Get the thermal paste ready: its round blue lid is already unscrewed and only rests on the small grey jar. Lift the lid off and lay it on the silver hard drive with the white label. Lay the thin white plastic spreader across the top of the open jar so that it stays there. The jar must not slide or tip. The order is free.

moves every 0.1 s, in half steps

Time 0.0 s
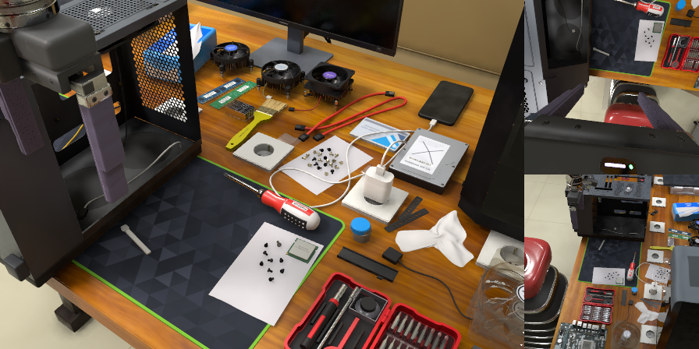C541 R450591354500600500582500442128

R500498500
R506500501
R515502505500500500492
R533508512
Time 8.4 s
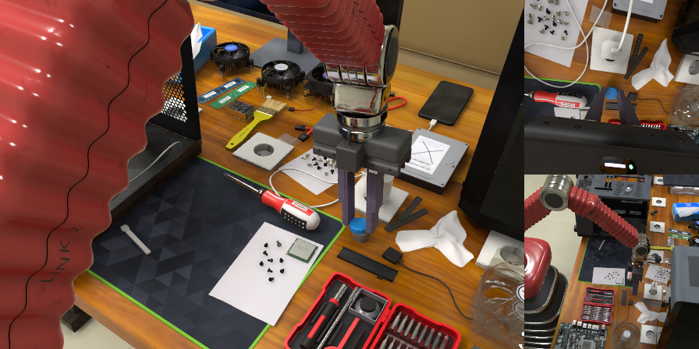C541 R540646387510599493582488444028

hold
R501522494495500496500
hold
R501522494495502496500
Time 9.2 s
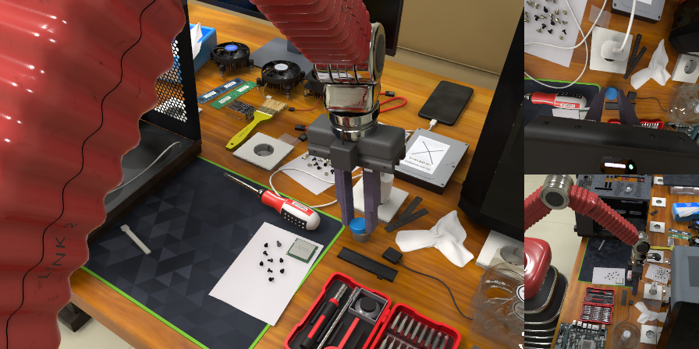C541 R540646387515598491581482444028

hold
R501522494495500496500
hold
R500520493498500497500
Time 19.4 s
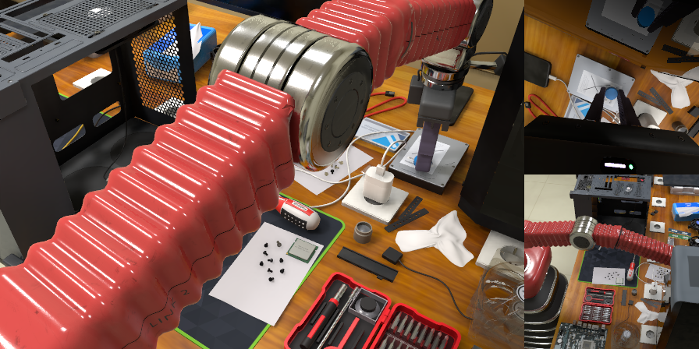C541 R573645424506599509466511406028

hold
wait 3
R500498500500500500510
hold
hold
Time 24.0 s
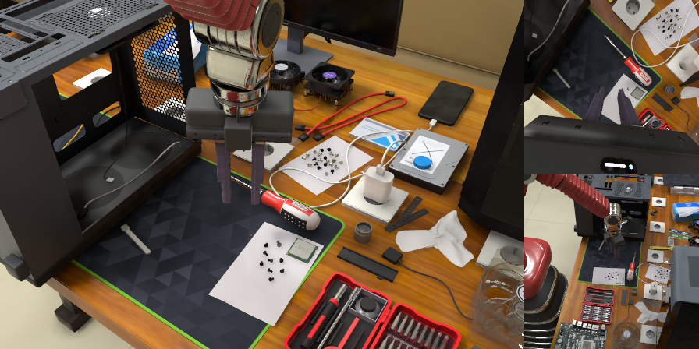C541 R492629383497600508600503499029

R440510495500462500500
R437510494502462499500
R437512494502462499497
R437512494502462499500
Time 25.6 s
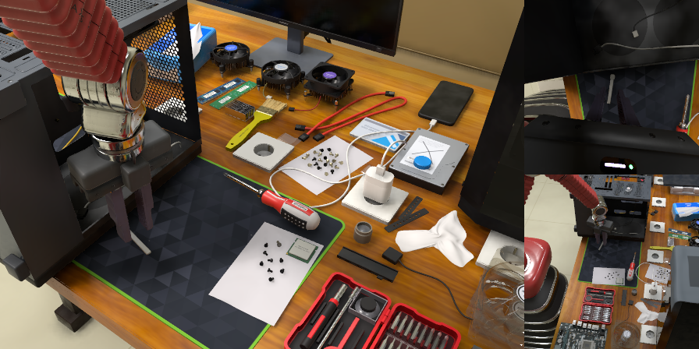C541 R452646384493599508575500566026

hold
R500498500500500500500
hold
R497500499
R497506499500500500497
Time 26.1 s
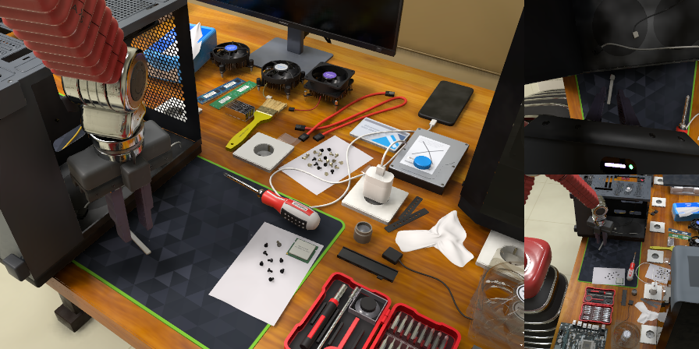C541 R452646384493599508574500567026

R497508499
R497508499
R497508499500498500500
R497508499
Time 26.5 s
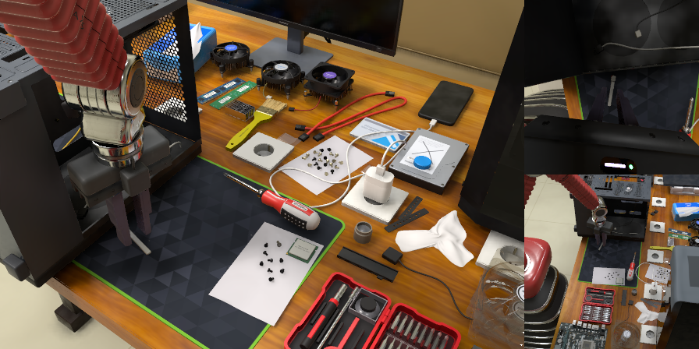C541 R451649384493599508574500567023

R498506501
R500506500
R500506500
R499504498
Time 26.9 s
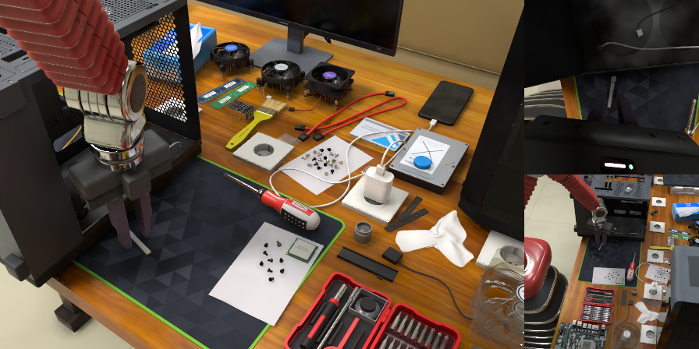C541 R451650384493599508574500567023

R499502498
R500502500
R500502500
R500502500
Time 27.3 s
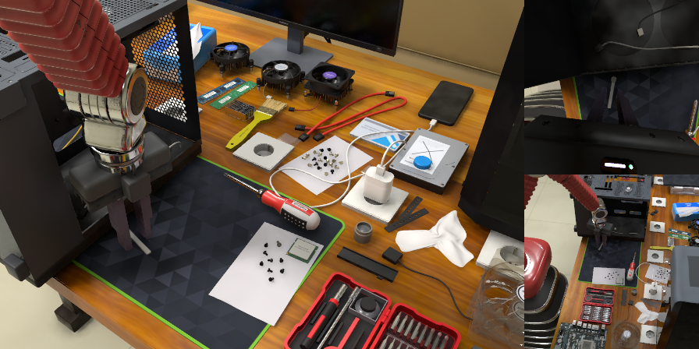C541 R451651384493599508574500567023

R500502500
R500498500
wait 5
R499496498
R499496498500500500490
R500496500500500500476
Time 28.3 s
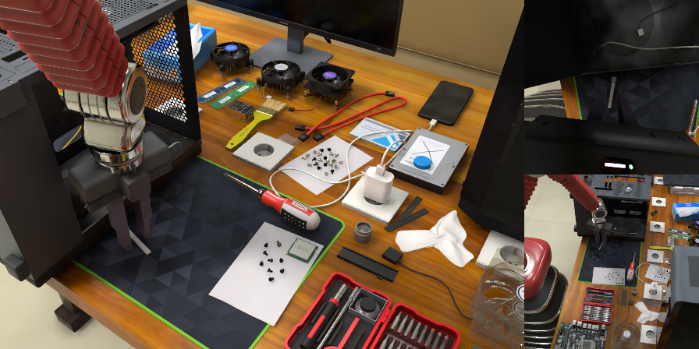C541 R451651384493599508574500567023

hold
hold
hold
hold
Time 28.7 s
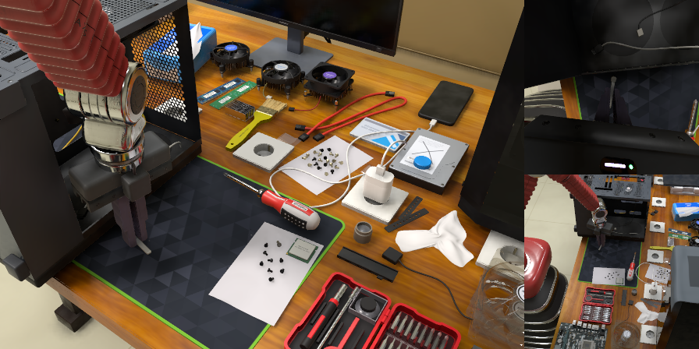C541 R451651384493599508574500567007

hold
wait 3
R504490500
R512478500
R523460500
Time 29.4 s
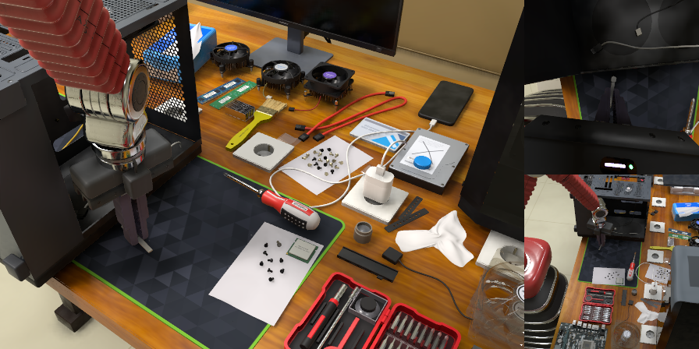C541 R452649384493599508574500567007

R538444500
R559436501
R579440503
R595454502
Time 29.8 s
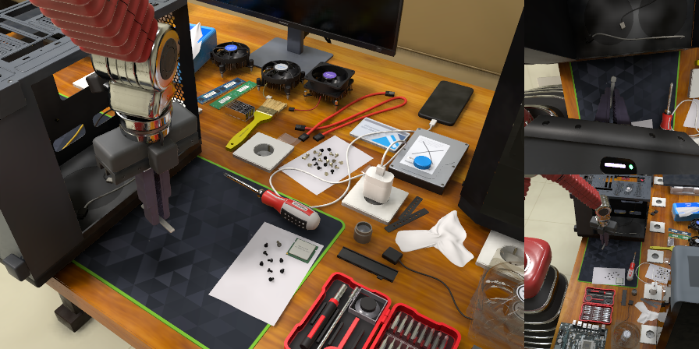C541 R464637384493599508574500567007

R603470502
R606486500
R609496501
R610500502
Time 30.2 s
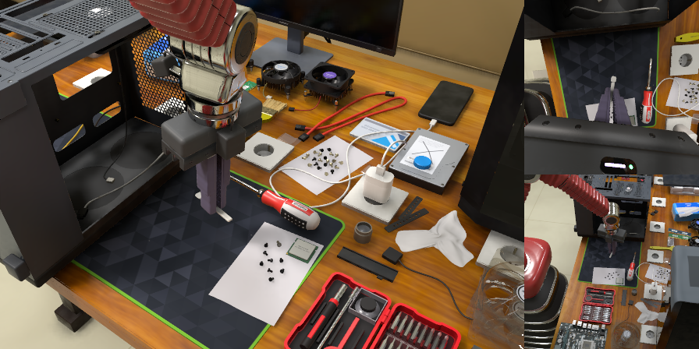C541 R486634384492599508574500568007

R609498501
R607498502
R607498502500502500500
R610500502
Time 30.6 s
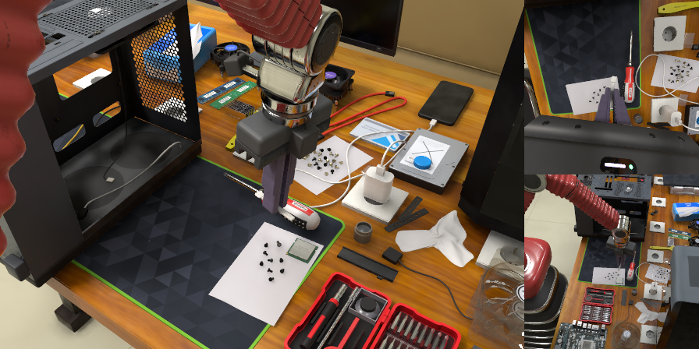C541 R509634385492599508574500567007

R609500501
R607506502
R603514502
R585528501
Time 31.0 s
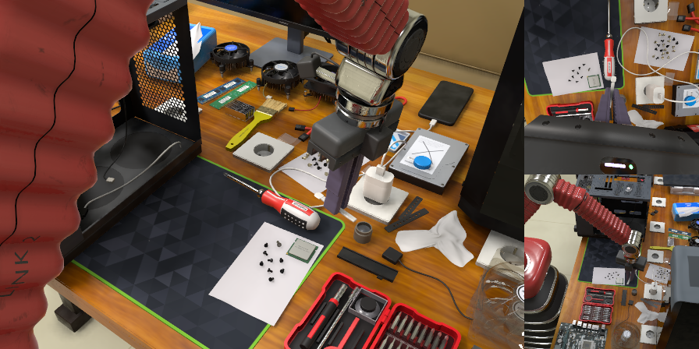C541 R531635385492599508574501567007

R564536500
R538534500
R520524502
R507510500
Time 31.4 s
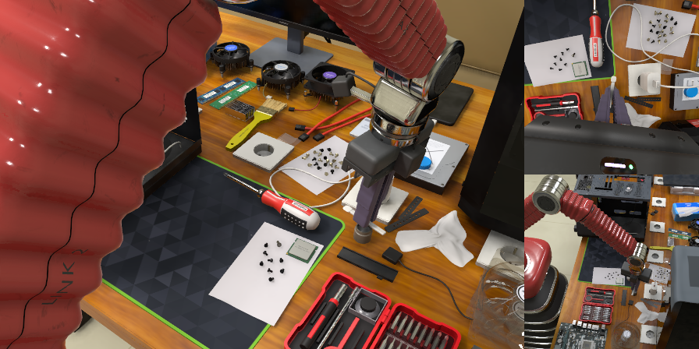C541 R541642385492599508574500567007

R502502499
hold
hold
hold
R500502500
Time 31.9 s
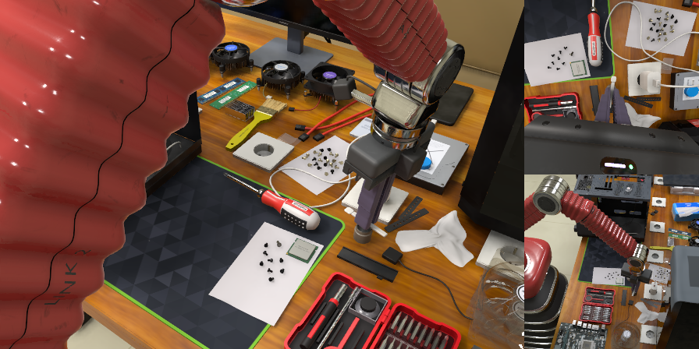C541 R541643385493599508574500567007

R500506500
R500508500
R500506500
R500504500
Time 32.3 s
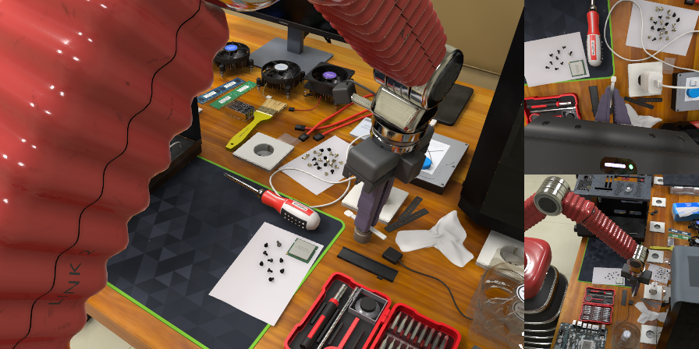C541 R541645385493599508574500567007

R500502500
R499502498
R499502498
R500498500
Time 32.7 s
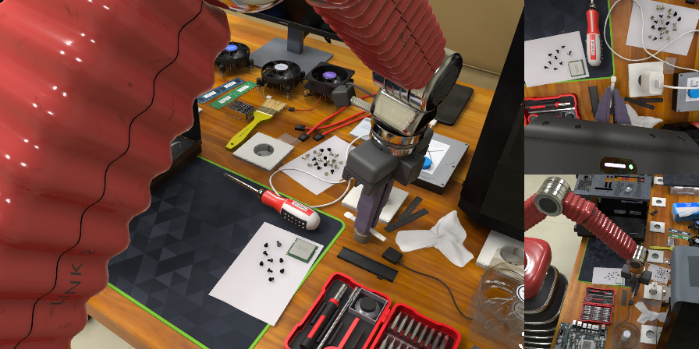C541 R541646385493599508574500567007

hold
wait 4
R499498498500500500511
hold
hold
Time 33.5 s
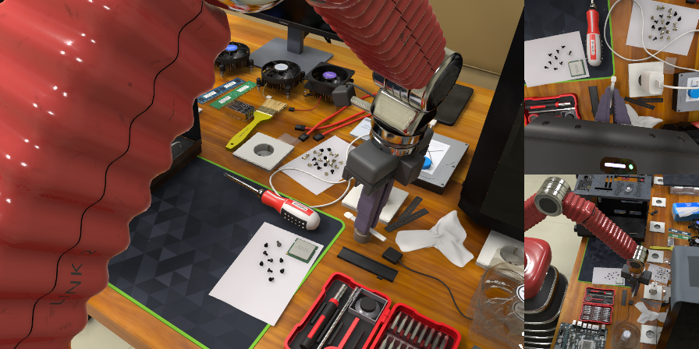C541 R541646385493599508574500567007

hold
hold
hold
R500496500
R500490500
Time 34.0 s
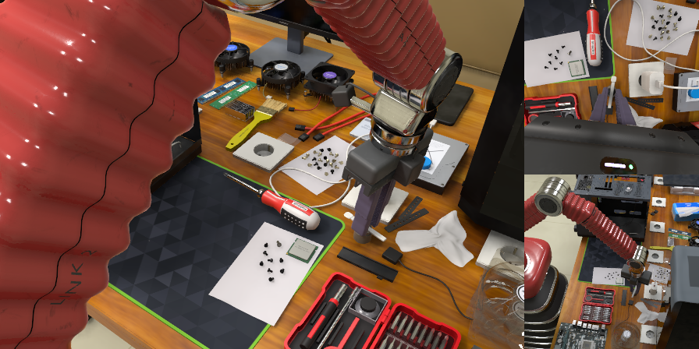C541 R541646385493599508574500567018

R500480500500498500511
R500464500499498498500
R499448498495500496532
R501430497494500494500
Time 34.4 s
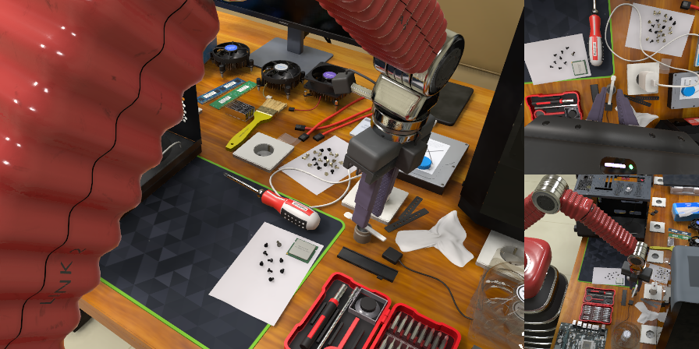C541 R541639385494600507574500567028

R503414498493500493537
R503414498491500494500
R502424499491500494524
R501446497
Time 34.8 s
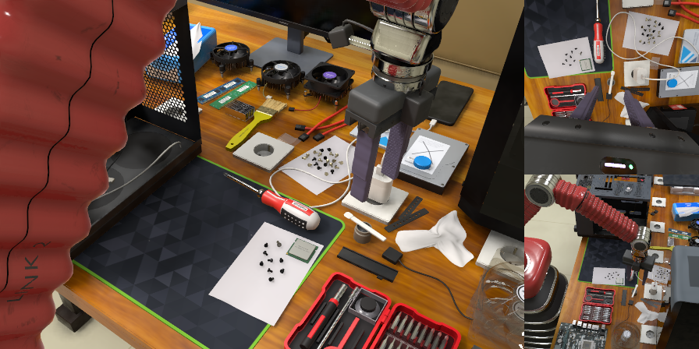C541 R542623385499600501574500567064

R499464498496500498500
R499482498
hold
hold
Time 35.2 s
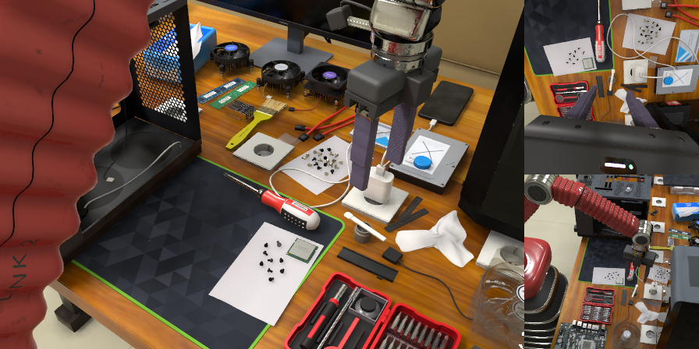C541 R542618385500600500574500568070

hold
hold
hold
hold
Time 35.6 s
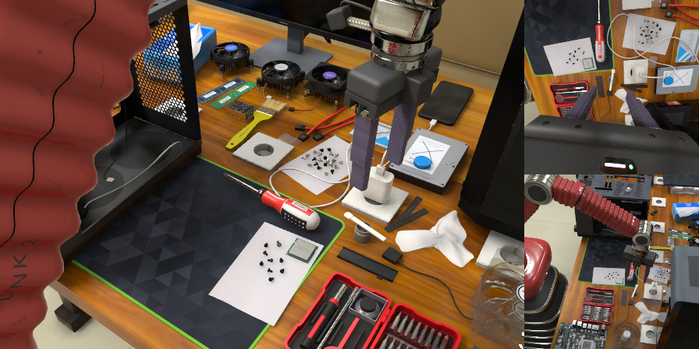C541 R542618385500600500574500567070

hold
hold
hold
hold
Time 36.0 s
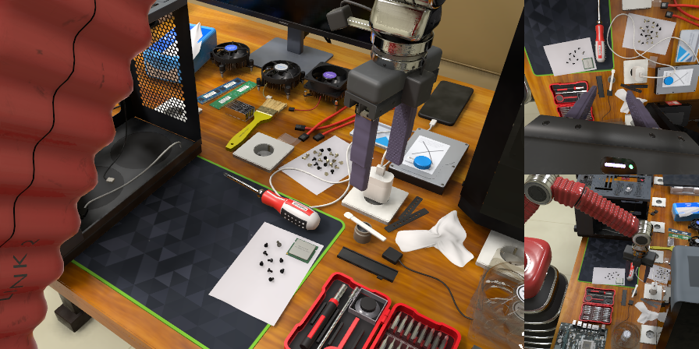C541 R542618385500600500574500567070

done
